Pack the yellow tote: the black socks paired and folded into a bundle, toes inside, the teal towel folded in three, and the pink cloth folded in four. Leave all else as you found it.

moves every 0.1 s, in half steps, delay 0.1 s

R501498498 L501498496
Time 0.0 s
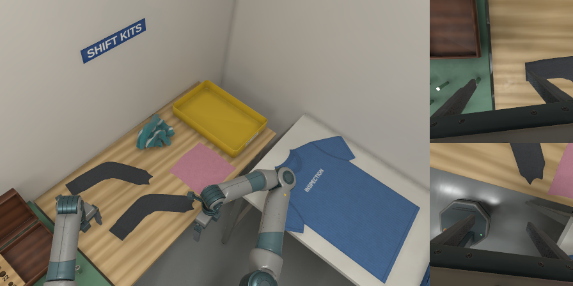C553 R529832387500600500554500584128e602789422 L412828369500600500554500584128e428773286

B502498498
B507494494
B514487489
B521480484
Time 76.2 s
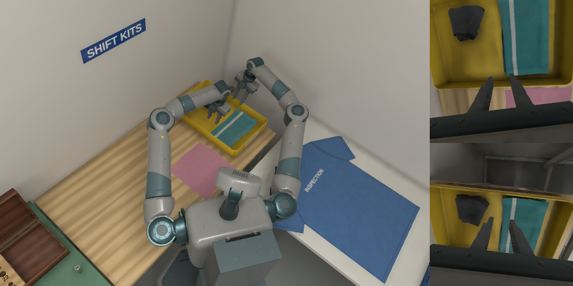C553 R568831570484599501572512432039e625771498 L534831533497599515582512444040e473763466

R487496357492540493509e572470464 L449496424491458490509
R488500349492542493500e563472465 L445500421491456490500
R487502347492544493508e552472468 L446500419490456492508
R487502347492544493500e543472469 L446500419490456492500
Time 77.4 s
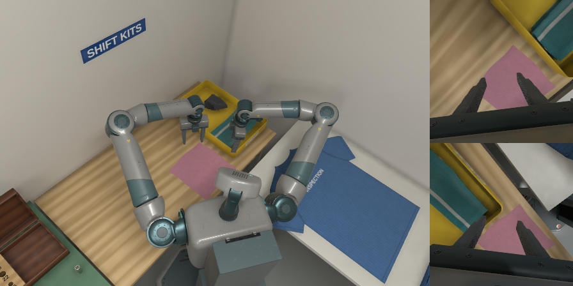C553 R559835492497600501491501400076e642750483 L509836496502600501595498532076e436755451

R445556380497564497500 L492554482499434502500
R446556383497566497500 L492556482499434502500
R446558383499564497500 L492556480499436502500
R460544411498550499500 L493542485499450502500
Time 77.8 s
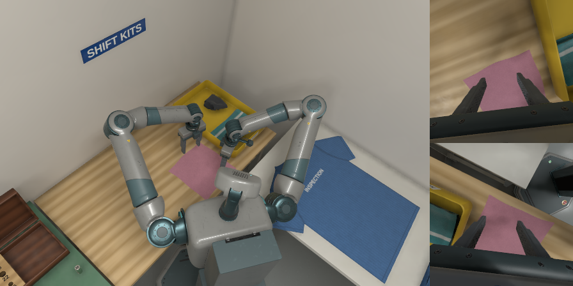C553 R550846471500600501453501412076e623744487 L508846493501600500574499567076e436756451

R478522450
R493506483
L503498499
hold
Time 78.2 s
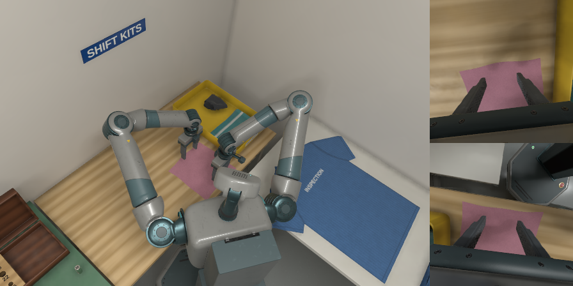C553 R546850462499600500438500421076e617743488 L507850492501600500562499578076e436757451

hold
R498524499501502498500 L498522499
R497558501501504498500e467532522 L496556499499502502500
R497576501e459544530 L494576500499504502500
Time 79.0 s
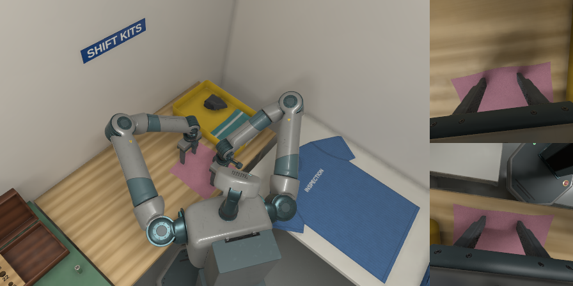C553 R545863463499600500437500423075e610751493 L506863492500600500563500577071e436765455

R501504498499496497490 L501504498500496500490
R500504500498496499490 L500504500500496500490
R500504500499496497490 L500504500500496500490
R500504500499496497490 L500504500500496500490
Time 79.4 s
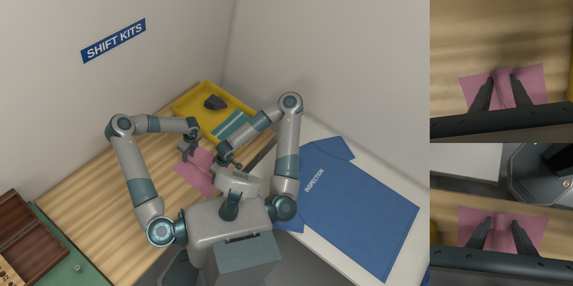C553 R545863462499600500438500422051e610751493 L506863492500600500562500578040e436765454

R501504498499496497490 L501504498499496502490
R501504498501496498490 L501504498499496502490
R501504498501496498490 L503504499499494502490
R499504497499494497490 L501504498500494500490
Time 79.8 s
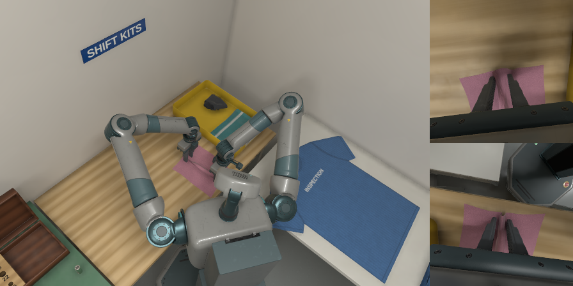C553 R545863463499600501439500421022e611751493 L506863492500600500561500579021e436765454

R499504497499494497490 L501504498500496500490
R499504497499496497490 L501504498499496502494
R501504498499498497493 L500504500499498502494
R501504498499498496494 L501504498499498502494
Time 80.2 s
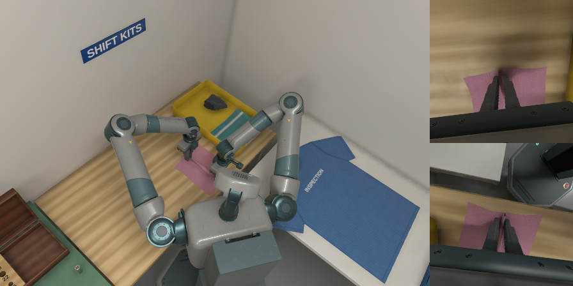C553 R545863463498600500441499420013e611751493 L506863492501600501560499580012e436765454

Le509496503
R501504498
hold
hold
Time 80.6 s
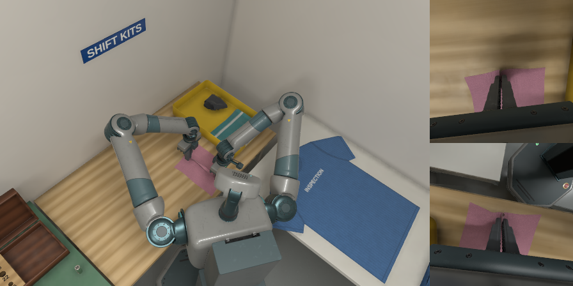C553 R545863463498600500441499419005e611751493 L506863492501600501559499580005e436764454

R499460508503498499500 L497462509496498499500
R495418520504498501500 L494420521494498498500
R490388535505498504495e549438458 L487386538495498496495
R483386543 L482384545497500497500
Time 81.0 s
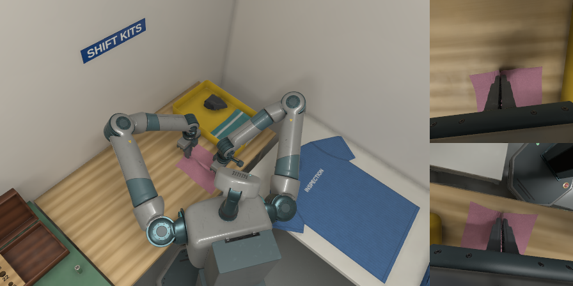C553 R544858465498600501441500419003e614748491 L505858494502600499559500581003e436762453

R473400563503500503500 L471398564497500497500
R463418574502500501500 L462420576499500497500
R452448562505500498500 L450450563503500497500e490498492
R444478533508500494500 L444480533508500494500e463502478
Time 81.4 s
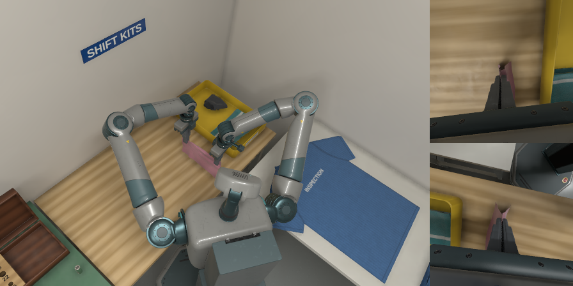C553 R540839475496600503441500419002e621741485 L501839505504600497559500581002e435758451

R440512489514500490500 L440510489513498492500
R443534456517500489500 L443532456515498488500
R449548439517500487500e364478489 L448546439517500487500
R452552438517502489500e360484482 L453552436515500486500
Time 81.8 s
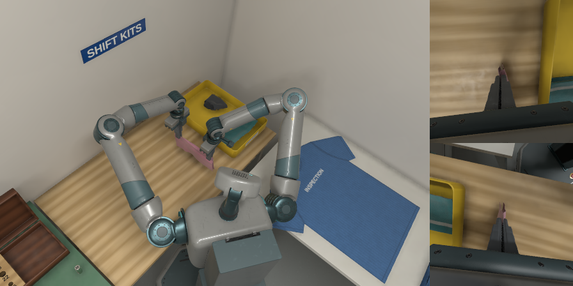C553 R529840475502599511442510419002e599736484 L489840505509599505558491581002e420760441

R456552440515502488500e359492477 L458552440515500488500
R459552443514500490500e363500474 L461552443513500488500
R461550443514500490500 L463550444513500488500
R462550446514500490500 L461550443513500488500
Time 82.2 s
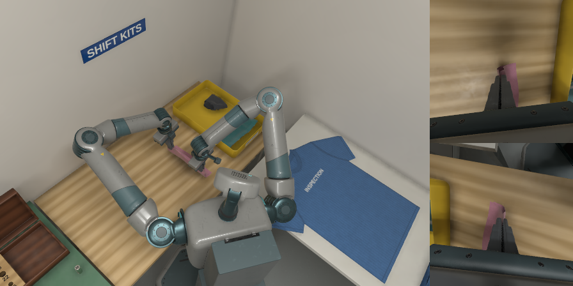C553 R522849465509598520442521421002e579734480 L482849496516598513557480579002e409764432

R462552446515500488500 L460550445515500488500
R463548449514500490500 L463546449515498488500
R475532463509500493500 L477532464
R490514481
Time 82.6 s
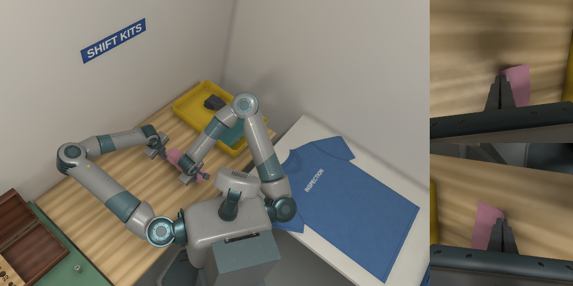C553 R514858456516595529444532424002e555737473 L475858486524595522555468577002e396773419

L501502496
hold
hold
hold
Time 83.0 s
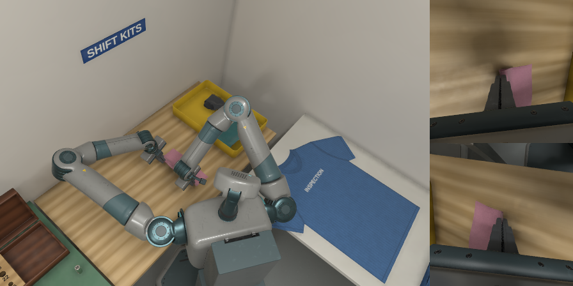C553 R513860454517594530444534424002e551738471 L474860484525594524554466577002e393775416

hold
hold
hold
R501498498502500501510 L501498498502500501510
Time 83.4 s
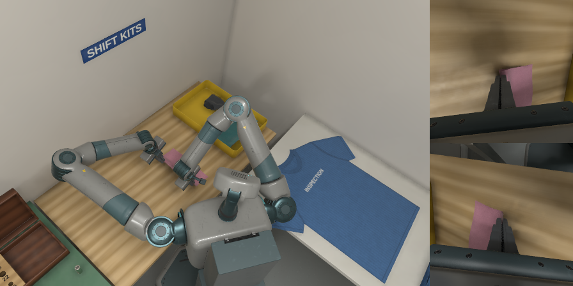C553 R513860454517594530444534424002e550738471 L473860484525594524554466577002e393775416

R499498496502500501516 L499498496502500501516
R498498493 L498498493
R495498490 L495496490e498496493
R482488472 L482486472e486494469
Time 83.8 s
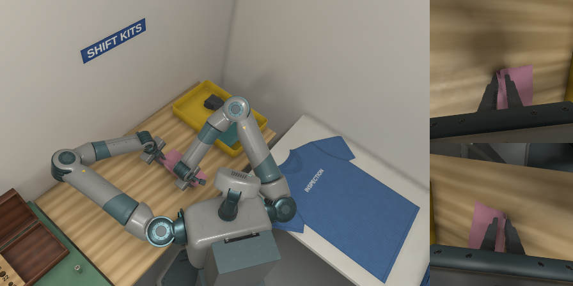C553 R512860453517594531444535424018e549738470 L473860483525594524554466577018e393775415

R469470455497500501500 L469470455497502501500e477488447
R463442449488500509500 L463444449488502509500
R472420460479504516515 L470420453482506515515
R493418502475522527500 L489416466480522520500
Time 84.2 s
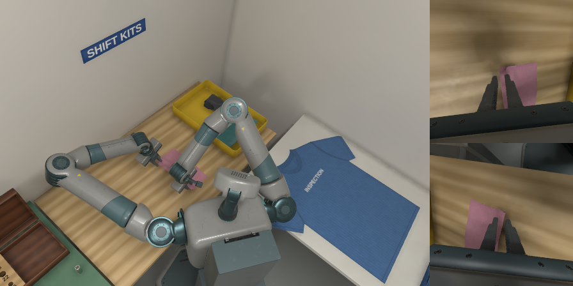C553 R507856447516595529444532424018e548736467 L468856477524595522555468577018e390772408

R515432541475540534528 L506430472484542522524
R528456570478558532500e649498564 L515454476491560520500
R532474582480566527515e640510554 L517472476497568514515
R532486584481570523500e622518544 L520484475501572509500
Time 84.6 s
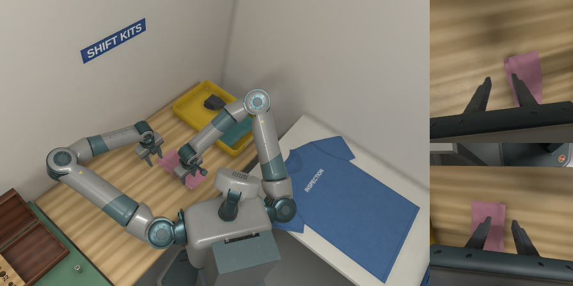C553 R509843454500599511422507438064e578733480 L468843471514599508577484561064e395763411

R528492582481572519509 L523492476502572507510
R521496578482572515500 L532496482506572506500e516498527
R512502572481574510504 L540504484508572507504e517498529
R500510564482574504500 L547510487511574506500e521500535
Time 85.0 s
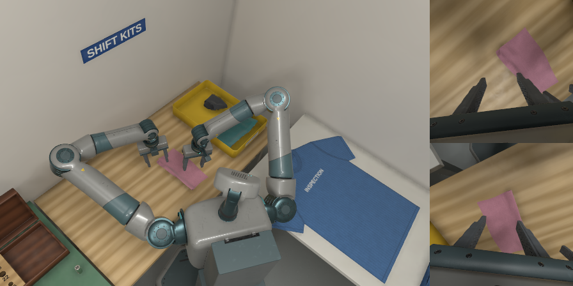C553 R513841468491600500403492479079e594737485 L472842467512599505597487521080e397762415

R489516555480574501500 L551514488513574507500
R478520549482572498500 L558520493514574507500
R473522546483574494500 L561524494516574508500
R470526542484574492500 L565524496518574509500
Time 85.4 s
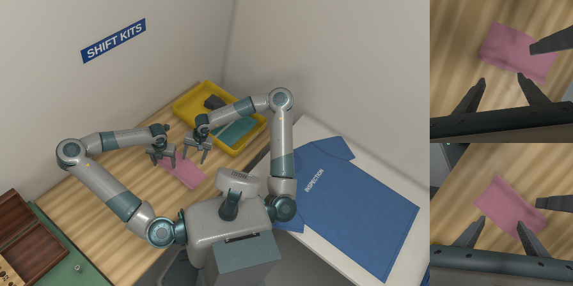C553 R511844477489599493403491520079e595741488 L480844466511599507598491480080e400763420

R472526537484570492500 L561524494516570508500
R480516525489548494500 L544516497511548506500
R492506512 Le515500518
hold
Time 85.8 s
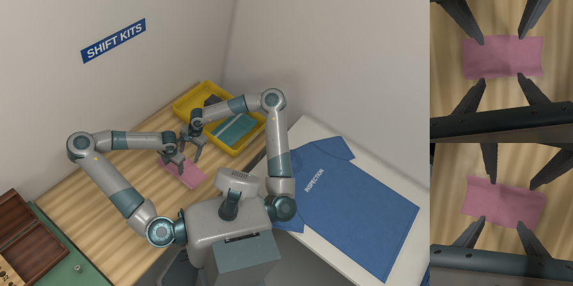C553 R506849485491599487420500560079e588744489 L490849466509599512580500440080e406764430

hold
hold
hold
hold
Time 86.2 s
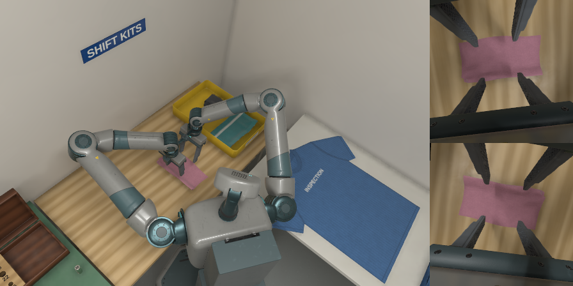C553 R505849485491599488421500561079e588744489 L491849465509599512579500439080e407764430

R503500499 L503500499
hold
L504498499
hold
R503498499 L503498499
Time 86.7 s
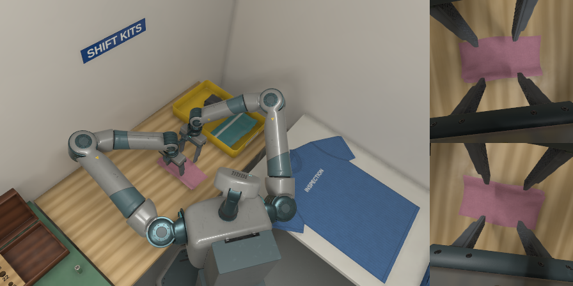C553 R506849485491599488421500561079e588744489 L491849466510599512579500439080e407764430

hold
hold
R501534490500508500500 L513534511502508501500
R500568481500516500500 L524568521502516501500
R500584481 L523584519
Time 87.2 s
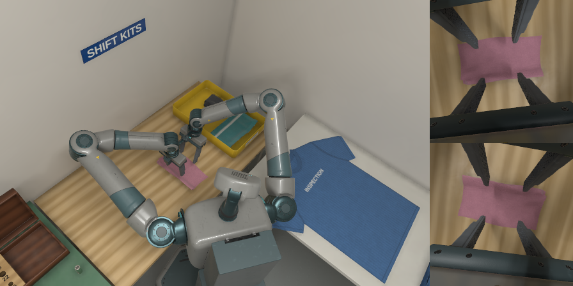C553 R506852484490599488422500563079e588745489 L492852467510599512578500437080e407765431

R501570492500508500500 L513572511500508500500
R501542496500502500500 L504542499
R501518496500498500460 L501518496502498501460
R501506498500496500490 L501506496502496501490
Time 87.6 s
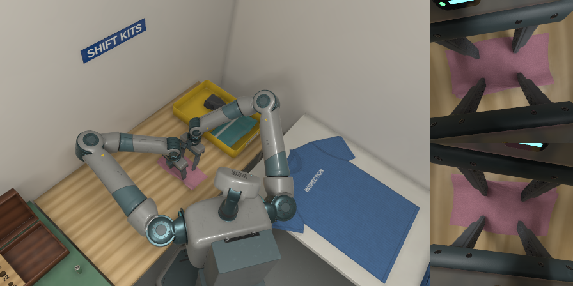C553 R505863482490599488425501567077e583749491 L494863469510599512574500433080e409773437

R500506500500496500490 L501506498500496500490
R502506501502498501490 L500506500500498500490
R502504501501498503490 L500506500500496500490
R503504499501496503490 L500506500500496500490
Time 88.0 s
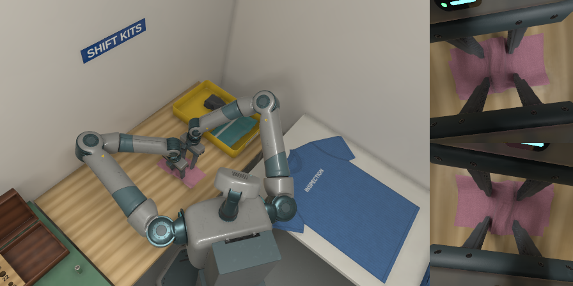C553 R505863482490599488424500565057e583750491 L494863469510599512576500435052e409774437

R504506499499496502490 L501506498500496500490
R504506499500496500490 L501506498500496500490
R502506501502496501490 L501506498500496500490
R502506501502496501490 L501506498500498500490
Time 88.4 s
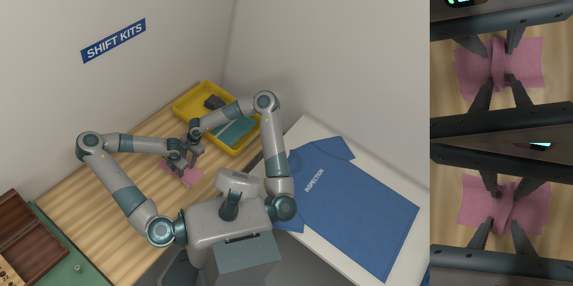C553 R505863482490599488423500563047e583750491 L494863469510599513578500437033e409774437

R502506501502496501490 L501506498499498502490e501496503
L501506498499498502490
R502506501501498503490 L498506499500498500490
R502506501501500503490 L498506499500498500490
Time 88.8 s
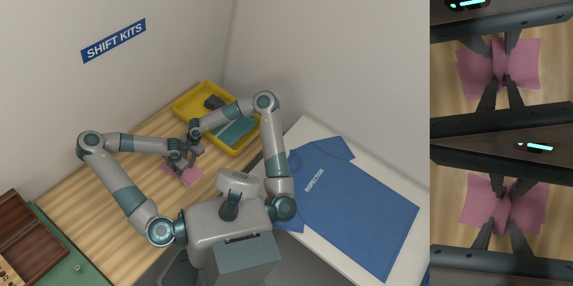C553 R506863482491599488422500562028e583750491 L494863469510599513578500438015e410773437

R500506500501500503490 L499506497500500500492
R499506502500500500490 L501506496500500500493
R499506502500500500491 L501508496
R499506502500500500491
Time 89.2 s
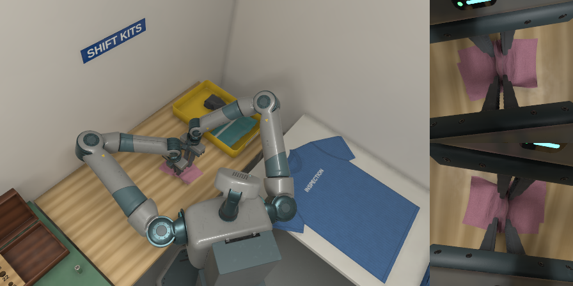C553 R506863482491599488422500562010e583750491 L494863469510599513578500438009e410773437

R502506501501500503495
R502506501501500503495
hold
hold
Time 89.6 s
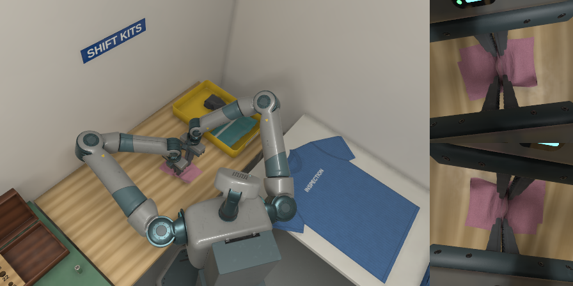C553 R505863482490599488422499562004e584750491 L494863469510599513578500438009e409773437

R503464499 L501466496497502501500
R503424499500502500490 L501426496
R501388503 L503392499500502500500
R504380506500504500500 L503380503502502501500e504430472
